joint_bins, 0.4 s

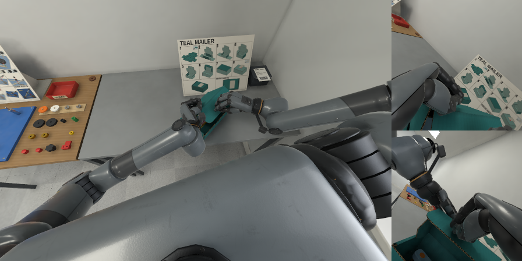R joints 13 109 -70 135 54 45 2, 395 -228 998, 43 57 -70, 42 56 72, 0, tips 16 45 121, 24 51 125, 6 50 124, -13 51 121. L joints 31 20 -66 119 150 75 -30, 455 -161 1004, 54 -79 -30, -81 -58 7, 0, tips 16 -44 120, 24 -49 124, 6 -48 123, -13 -48 119. Torso joints 724. Base. Head -20 63. Camera 109 -22 1458, 43 -16 -89, -34 -94 0

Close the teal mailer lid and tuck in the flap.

125 109 126 118 135 129 114 0 128 128 128 128 128 128 128 128 128 128 128 128 128 128 129 127 129 127 128 1 128 128 128 128 128 128 128 128 128 128 128 128 128 128 128 128 128 128
